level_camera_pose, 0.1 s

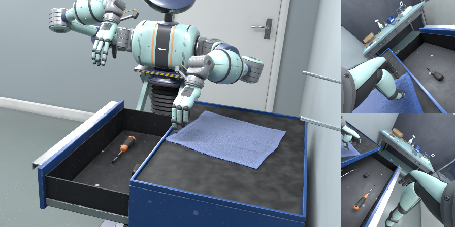R -212 438 1591, 0 100 0, -29 0 -96, 96, tips 15 -12 123, 21 106 124, 4 106 125, -13 107 122. L 63 573 1300, 1 100 0, 44 0 90, 22, tips 15 -21 124, 15 -73 125, 6 -43 74, -10 -41 66. Camera 779, 2 38 93, 100 -6 0
R447609648500600500471500404096t500500500i500500500m500500500r500500500 L516643575501600500544500590022t500500500i500500500m500500500r500500500

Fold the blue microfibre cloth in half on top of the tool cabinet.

L512647575501600499549501587022t499500500
